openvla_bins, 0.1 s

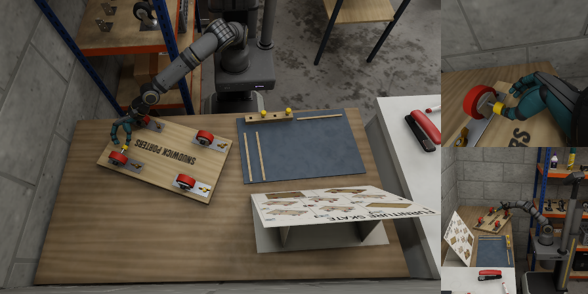R -371 -18 952, -10 97 22, -95 -16 28, 31, tips 10 17 105, 20 60 105, 5 61 105. Base. Camera 890, -5 -44 -90

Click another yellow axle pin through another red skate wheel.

127 131 126 128 128 128 93 128 128 128 128 128 128 128 128 128 128 128 128
